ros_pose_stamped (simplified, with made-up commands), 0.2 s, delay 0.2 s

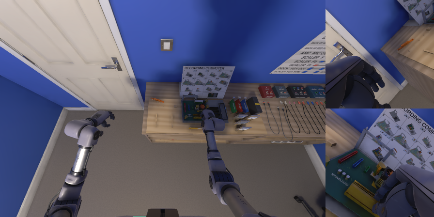R 531 -332 61, 8 2 -100, 100 1 8, 0, tips 15 39 123, 21 54 126, 5 53 125, -12 43 56, -28 40 51. L 432 342 246, 0 0 -100, -97 26 0, 32, tips 15 -23 124, 23 -71 125, 5 -70 125, -11 -40 66, -27 -38 59. Base. Head 0 66. Camera 220 0 926, 41 0 -91, 0 -100 0
right_pose: {position: {x: 0.5314, y: -0.3319, z: 0.0610}, orientation: {x: 0.703, y: 0.710, z: 0.035, w: 0.024}}
right_gripper: {position: 0.0000}
right_thumb: {thumb_x: 0.0147, thumb_y: 0.0388, thumb_z: 0.1233}
right_index: {index_x: 0.0210, index_y: 0.0535, index_z: 0.1256}
right_middle: {middle_x: 0.0050, middle_y: 0.0535, middle_z: 0.1247}
right_ring: {ring_x: -0.0118, ring_y: 0.0427, ring_z: 0.0559}
right_little: {little_x: -0.0278, little_y: 0.0405, little_z: 0.0507}
left_pose: {position: {x: 0.4321, y: 0.3418, z: 0.2460}, orientation: {x: 0.608, y: -0.794, z: 0.000, w: 0.000}}
left_gripper: {position: 0.0323}
left_thumb: {thumb_x: 0.0152, thumb_y: -0.0231, thumb_z: 0.1242}
left_index: {index_x: 0.0226, index_y: -0.0705, index_z: 0.1255}
left_middle: {middle_x: 0.0050, middle_y: -0.0704, middle_z: 0.1250}
left_ring: {ring_x: -0.0113, ring_y: -0.0399, ring_z: 0.0656}
left_little: {little_x: -0.0271, little_y: -0.0379, little_z: 0.0590}
base: {forward: 0.0000, left: 0.0000, turn_left: 0.000}
head: {pan: 0.002, tilt: 1.148}

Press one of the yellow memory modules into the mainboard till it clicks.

right_pose: {position: {x: 0.5304, y: -0.3318, z: 0.0599}, orientation: {x: 0.703, y: 0.710, z: 0.034, w: 0.024}}
right_gripper: {position: 0.0031}
right_thumb: {thumb_x: 0.0148, thumb_y: 0.0367, thumb_z: 0.1227}
right_index: {index_x: 0.0211, index_y: 0.0557, index_z: 0.1250}
right_middle: {middle_x: 0.0050, middle_y: 0.0555, middle_z: 0.1242}
right_ring: {ring_x: -0.0116, ring_y: 0.0427, ring_z: 0.0558}
right_little: {little_x: -0.0274, little_y: 0.0397, little_z: 0.0513}
left_pose: {position: {x: 0.4316, y: 0.3419, z: 0.2457}, orientation: {x: 0.608, y: -0.794, z: 0.000, w: 0.000}}
left_thumb: {thumb_x: 0.0158, thumb_y: -0.0233, thumb_z: 0.1242}
left_index: {index_x: 0.0225, index_y: -0.0705, index_z: 0.1255}
left_middle: {middle_x: 0.0050, middle_y: -0.0710, middle_z: 0.1250}
left_ring: {ring_x: -0.0115, ring_y: -0.0400, ring_z: 0.0653}
left_little: {little_x: -0.0275, little_y: -0.0382, little_z: 0.0588}
